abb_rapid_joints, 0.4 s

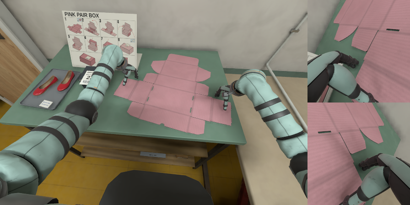R joints 33 40 -19 92 69 -97 48, 529 -281 875, -21 -3 -98, 97 13 -21, 81, tips 13 -10 103, 18 89 104, 3 90 105. L joints 55 13 1 51 53 -93 1, 633 193 875, -18 11 -98, -82 53 21, 81, tips 13 10 103, 18 -89 104, 3 -90 105. Torso joints 288. Base. Head 6 50. Camera 111 7 1407, 58 6 -81, 10 -100 -1
T_ROB_R: MoveAbsJ [33.5,39.8,-19.4,91.7,68.8,-97.1,47.8], vmax, fine, tool0;
T_ROB_R: g_MoveTo 80.6;
T_ROB_R: Set_thumb [12.6,-10.4,103.3];
T_ROB_R: Set_index [17.8,89.0,104.3];
T_ROB_R: Set_middle [3.4,89.6,105.3];
T_ROB_L: MoveAbsJ [55.4,13.1,1.3,50.8,52.7,-93.0,1.5], vmax, fine, tool0;
T_ROB_L: g_MoveTo 80.6;
T_ROB_L: Set_thumb [12.7,10.3,103.3];
T_ROB_L: Set_index [17.8,-89.0,104.3];
T_ROB_L: Set_middle [3.4,-89.5,105.2];
Set_torso [288.1];
Set_base [0.0,0.0,0.0];
Set_head [5.7,49.6];

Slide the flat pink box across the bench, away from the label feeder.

T_ROB_R: MoveAbsJ [33.3,39.3,-19.7,90.7,67.7,-95.8,47.0], vmax, fine, tool0;
T_ROB_R: Set_thumb [12.6,-10.3,103.3];
T_ROB_L: MoveAbsJ [55.5,13.1,1.0,49.1,52.2,-90.9,0.1], vmax, fine, tool0;
Set_base [-0.1,0.1,0.0];
